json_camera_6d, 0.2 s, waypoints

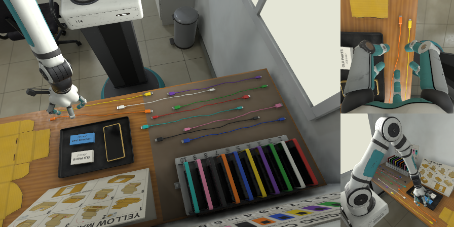R -442 -29 747, -35 43 83, 61 -58 55, 67, tips 0 -41 147, 39 -13 147, 25 33 147, -24 33 146, -40 -13 147. Base. Camera 1599, -2 -39 -92
{"arm": {"position": [-0.442, -0.029, 0.747], "rotation": [-0.714, -0.698, 0.054, 0.605, -0.575, 0.550], "gripper": 0.067, "thumb": [0.000, -0.041, 0.147], "index": [0.039, -0.013, 0.147], "middle": [0.025, 0.033, 0.147], "ring": [-0.024, 0.033, 0.146], "little": [-0.040, -0.013, 0.147]}, "base": [0.000, 0.000, 0.000]}

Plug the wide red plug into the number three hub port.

{"arm": {"position": [-0.408, -0.038, 0.739], "rotation": [-0.614, -0.776, 0.142, 0.705, -0.459, 0.541], "gripper": 0.067, "thumb": [0.000, -0.041, 0.147], "index": [0.039, -0.013, 0.147], "middle": [0.025, 0.034, 0.147], "ring": [-0.024, 0.033, 0.146], "little": [-0.040, -0.013, 0.147]}, "base": [0.000, 0.000, 0.000]}
